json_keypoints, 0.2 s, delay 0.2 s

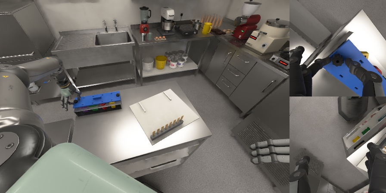R 378 -303 367, 0 0 -100, 0 100 0, 126, tips 0 -75 145, 23 74 147, 0 74 147, -23 74 147. L 405 735 108, -1 0 -100, 98 -18 -1, 31, tips 0 26 145, 23 -81 144, 0 -23 146, -23 -81 144. Base. Head 25 47. Camera 126 36 754, 61 29 -74, 43 -90 0
{"right": {"points": [377.7, -303.3, 487.0, 377.5, -376.4, 367.0, 377.6, -230.3, 367.0], "thumb": [0.0, -75.3, 145.1], "index": [23.0, 73.6, 146.7], "middle": [0.0, 73.6, 146.7], "ring": [-23.0, 73.6, 146.7]}, "left": {"points": [406.0, 734.7, 228.1, 430.0, 729.9, 107.9, 379.7, 739.3, 108.3], "thumb": [0.0, 25.8, 144.6], "index": [23.0, -80.8, 143.9], "middle": [0.0, -23.1, 146.1], "ring": [-23.0, -81.1, 143.5]}, "base": [0.0, 0.0, 0.000], "head": [0.443, 0.824]}

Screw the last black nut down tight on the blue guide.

{"right": {"points": [377.7, -303.1, 487.1, 377.6, -376.3, 367.2, 377.7, -230.2, 367.1]}, "left": {"points": [406.9, 734.6, 228.3, 426.9, 752.6, 108.1, 384.5, 715.7, 108.6], "thumb": [0.0, 27.9, 144.6], "index": [23.0, -101.1, 130.4], "middle": [0.0, -26.0, 146.2], "ring": [-23.0, -100.3, 131.7]}, "base": [0.1, 0.0, 0.000], "head": [0.441, 0.824]}
